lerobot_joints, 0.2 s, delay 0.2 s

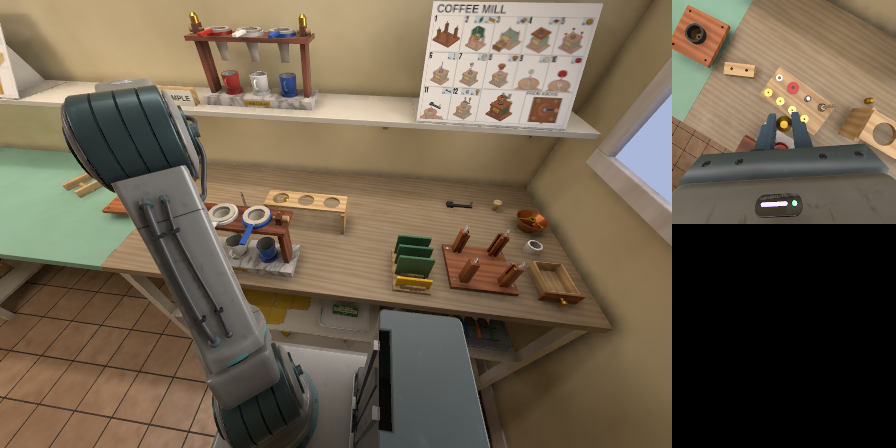R joints 55 24 4 89 -6 42 8, 438 -495 1098, 23 -36 -90, -83 -56 1, 21. Torso joints 520. Base. Head -83 46. Camera -66 70 1533, 8 -69 -72, -99 -12 0
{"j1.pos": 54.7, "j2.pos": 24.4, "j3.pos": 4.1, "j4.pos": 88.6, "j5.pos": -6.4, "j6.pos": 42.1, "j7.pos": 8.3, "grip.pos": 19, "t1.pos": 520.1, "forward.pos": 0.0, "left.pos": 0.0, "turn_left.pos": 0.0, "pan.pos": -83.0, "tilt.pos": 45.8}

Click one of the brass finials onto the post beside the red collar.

{"j1.pos": 46.8, "j2.pos": 16.5, "j3.pos": 4.2, "j4.pos": 91.6, "j5.pos": -11.9, "j6.pos": 48.4, "j7.pos": 22.3, "grip.pos": 0, "t1.pos": 520.2, "forward.pos": -0.1, "left.pos": 0.0, "turn_left.pos": 0.0, "pan.pos": -83.0, "tilt.pos": 45.8}
